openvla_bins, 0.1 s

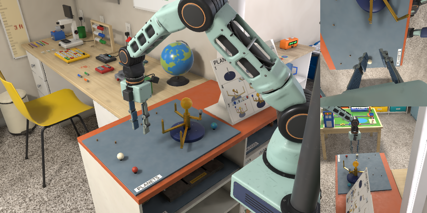R -74 73 1120, 7 87 48, 76 27 -60, 42. Camera 747, -7 -87 -49

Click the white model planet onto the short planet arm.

114 139 127 127 117 122 79
